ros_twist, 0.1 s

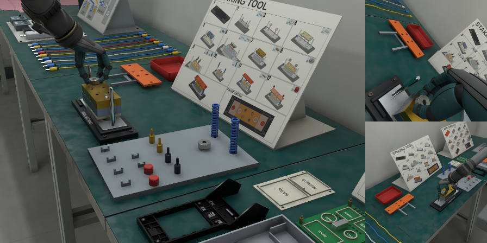R 434 105 87, 0 0 -100, 99 15 0, 16, tips 14 26 104, 17 53 105, 3 55 105. Base. Camera 176 -869 434, 42 81 -42, 89 -46 1

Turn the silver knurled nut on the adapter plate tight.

twist: {linear: {x: 0.000, y: 0.000, z: 0.000}, angular: {x: 0.01, y: 0.00, z: -1.01}}
gripper: {position: 0.001}
thumb: {thumb_x: 0.000, thumb_y: 0.000, thumb_z: 0.000}
index: {index_x: 0.000, index_y: 0.000, index_z: 0.000}
middle: {middle_x: 0.000, middle_y: 0.000, middle_z: 0.000}
cmd_vel: {linear: {x: 0.000, y: 0.000}, angular: {z: 0.00}}
